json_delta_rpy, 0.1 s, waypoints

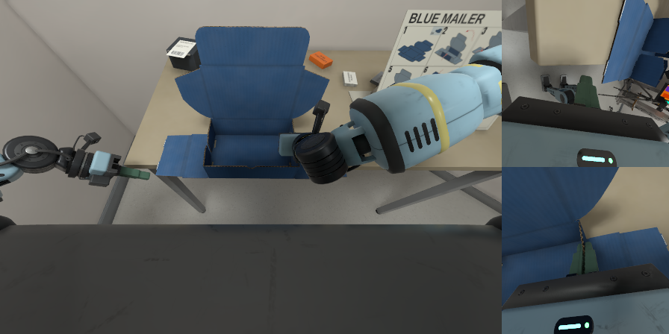R 508 -123 55, 76 1 -65, 1 -100 0, 2. L 409 317 -6, 12 -67 -73, -6 -74 67, 0. Base. Head 0 62. Camera 197 1 446, 47 0 -88, 0 -100 0

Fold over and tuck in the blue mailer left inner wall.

{"right": {"position": {"x": 3.7, "y": -3.6, "z": -14.8}, "rotation": {"roll": -0.4, "pitch": -0.3, "yaw": -0.3}, "grip": 0.00}, "left": {"position": {"x": 10.6, "y": -31.1, "z": 38.2}, "rotation": {"roll": 1.7, "pitch": -1.7, "yaw": 0.9}}, "base": {"forward": 0.3, "left": -0.1, "turn_left": 0.0}, "head": {"pan": -1.0, "tilt": -0.7}}
